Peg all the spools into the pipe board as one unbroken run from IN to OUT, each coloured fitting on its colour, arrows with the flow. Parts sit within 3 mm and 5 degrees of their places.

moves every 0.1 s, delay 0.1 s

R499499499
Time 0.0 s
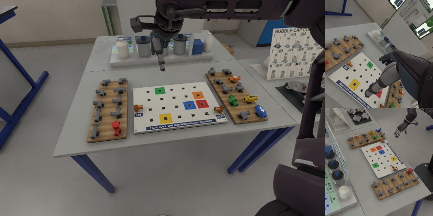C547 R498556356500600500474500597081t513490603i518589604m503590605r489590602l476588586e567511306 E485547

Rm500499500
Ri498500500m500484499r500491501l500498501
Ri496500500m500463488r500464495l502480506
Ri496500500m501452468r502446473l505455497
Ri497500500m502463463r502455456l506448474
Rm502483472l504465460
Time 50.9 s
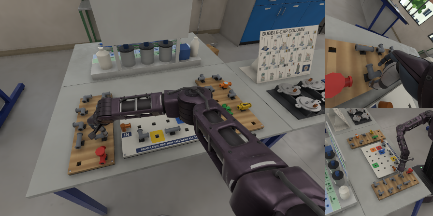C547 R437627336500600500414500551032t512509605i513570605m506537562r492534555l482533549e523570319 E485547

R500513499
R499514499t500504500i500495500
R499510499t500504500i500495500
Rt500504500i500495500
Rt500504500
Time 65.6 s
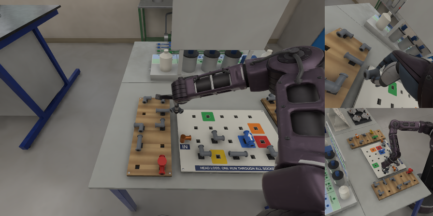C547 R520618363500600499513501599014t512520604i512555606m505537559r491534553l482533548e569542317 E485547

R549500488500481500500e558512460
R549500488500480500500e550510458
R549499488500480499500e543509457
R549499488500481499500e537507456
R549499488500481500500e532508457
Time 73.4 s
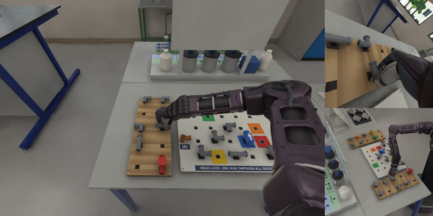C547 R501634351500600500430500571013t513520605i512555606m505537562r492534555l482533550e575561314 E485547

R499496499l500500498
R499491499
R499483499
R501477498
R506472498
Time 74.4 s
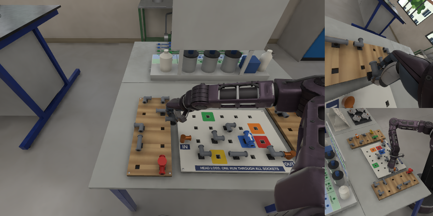C547 R517618347500600500430499571013t512520604i512555605m505537560r492534553l482533548e591552304 E485547

R552499487
R552500487
R552500487499500499500
R552500487
R553500488e523508455
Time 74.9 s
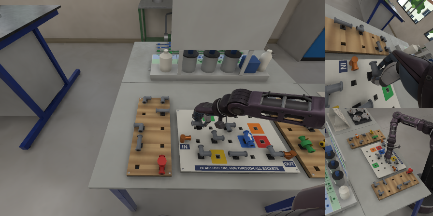C547 R541618342500600500430500571013t512520604i513555605m505537560r492534553l482533548e605552287 E485547

R552500488e519510456
R553500487e514509457
R551502488e510508461
R540511490
R529520493
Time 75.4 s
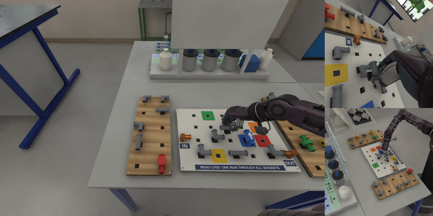C547 R568618336500600500430500571013t512520604i513555605m505537560r492534553l482533548e614555265 E485547

R516521496
R507516499
R501509500
hold
hold
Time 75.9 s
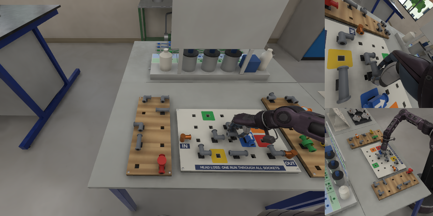C547 R575626334500600500430501571013t512520604i513555605m505537560r492534553l482533548e614556263 E485547

hold
hold
hold
hold
R498499501
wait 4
R498501499500500499500
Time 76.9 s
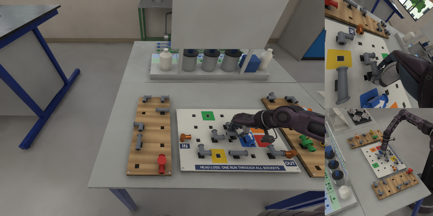C547 R574626335500600500430501571013t512520604i513555605m505537560r492534553l482533548e614556263 E485547

R498502499500501498500
R498503500
R499504500
R499506500
R499506500
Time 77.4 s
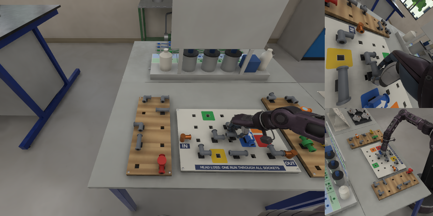C547 R574627335502600500430502572013t512520604i513555605m505537560r492534553l482533548e614556264 E485547

R498506500
R499505500
R499504500
R499503500
R498502500
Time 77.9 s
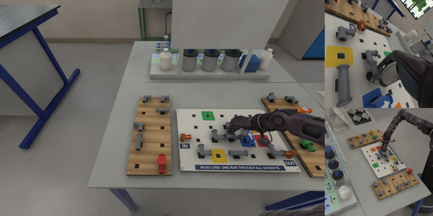C547 R574630335502600500430502572013t512520604i513555605m505537560r492534553l482533548e614556265 E485547

R498502500
R499504499
R499505499
R499504499
hold
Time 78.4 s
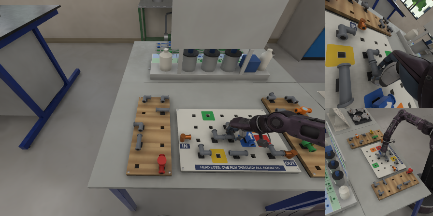C547 R574632335502600499430502572013t512520604i513555605m505537560r492534553l482533548e613555267 E485547

R499500500
hold
hold
R499500500t500502500m500500499r500500499
R499501500t500501500i500499500
Rt500499500i500501500m500500501r500500501
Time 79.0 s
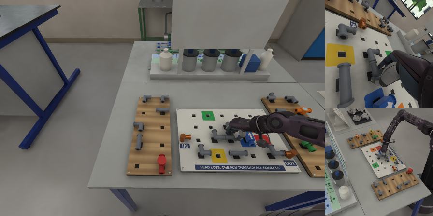C547 R574633335502600500430502572014t512520604i513555605m505537560r492534553l482533548e613555267 E485547

Rt500497500i500504500m500500501r500500501
R499496500t500495500i500506500
R499490500t500488500i500515500m500500501r500500501l500500501
R499483499t500492500i500512500
R499477499m500500501r500500501
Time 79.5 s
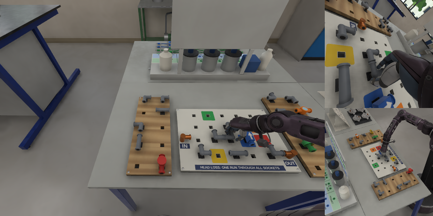C547 R574631335502600500430502572022t512514605i513561606m505537561r492534554l482533548e614555266 E485547

R498468499m500500501r500500501l501500501
R498463500l501500501
R499469500
R499479500l500500501
R499489500
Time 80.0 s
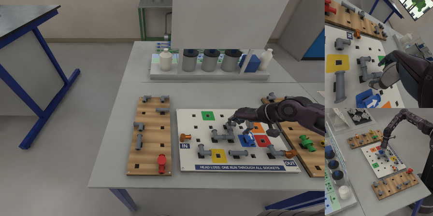C547 R574616335502600500430502572032t512509604i513569605m505537562r492534555l482533549e615555261 E485547

hold
hold
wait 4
R499501500
hold
hold
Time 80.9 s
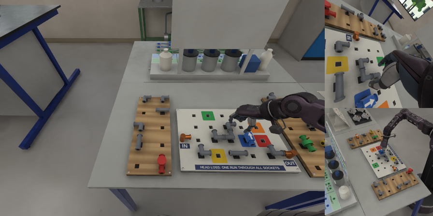C547 R574614335502600500430502572032t512509604i513569605m505537562r492534555l482533550e615555260 E485547

hold
B500499505
B499496518
B498492536
R500500500 B498489551
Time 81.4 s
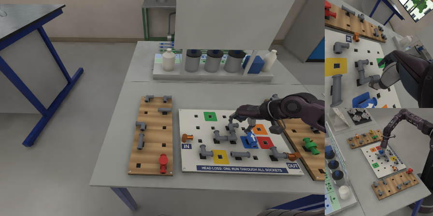C547 R574614335502600500430502572032t512509604i513569605m505537562r492534555l482533550e615555259 E485547

B498487559
B498487559
B498489551
B499492536
B499496518
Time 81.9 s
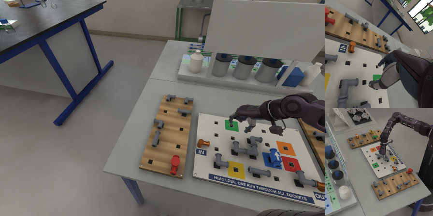C547 R574614335502600499430502572032t512509604i513570605m505537562r492534555l482533550e615555260 E485547

hold
hold
hold
hold
E499500
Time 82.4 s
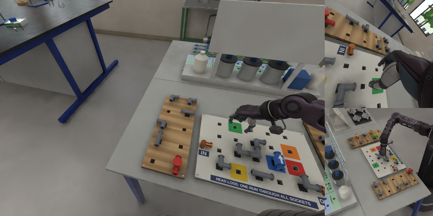C547 R574614335502600500430502572032t512509604i513570605m505537562r492534555l482533550e615555260 E485547

E486502
E459507
E430512
E413515
E417514
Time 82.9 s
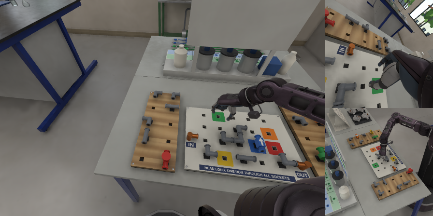C549 R554613347502600500418502558032t512509604i513570605m505537562r492534555l482533550e608555280 E475549

E443510
hold
hold
hold
hold
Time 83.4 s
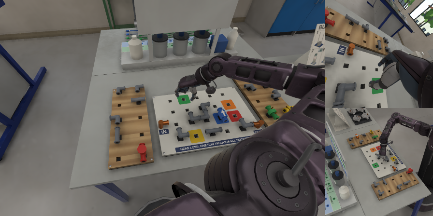C552 R524613357502600500407502536032t512509604i513570605m505537562r492534555l482533550e593554306 E460552

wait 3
R498499501
R495499506500501499500
R490499514500502498500
R484500523500503498500
R477499530500503498500
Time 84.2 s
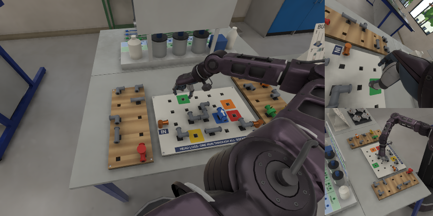C552 R521612361504600500407503537032t512509604i513570605m505537562r492534555l482533550e590553309 E460552

R469497535500504497500
R461496538501505497500
R452496538501506498500
R443495536501506499500
R435495533502506500500
